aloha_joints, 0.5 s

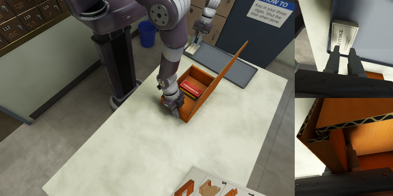R joints -11 71 31 80 9 -27 1, 472 -123 824, 42 1 -91, -3 100 0, 17. L joints 46 62 32 96 -104 -18 -28, 267 311 861, 5 -38 -93, 99 12 0, 22. Torso joints 889. Base. Camera 591 -453 1519, -36 36 -86, 73 69 -1
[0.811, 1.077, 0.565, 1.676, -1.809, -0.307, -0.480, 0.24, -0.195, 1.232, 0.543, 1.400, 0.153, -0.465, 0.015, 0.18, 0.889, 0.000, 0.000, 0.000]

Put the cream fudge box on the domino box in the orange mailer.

[0.818, 1.153, 0.585, 1.594, -1.790, -0.301, -0.516, 0.24, -0.197, 1.237, 0.548, 1.398, 0.157, -0.488, 0.016, 0.10, 0.889, 0.000, 0.000, 0.000]
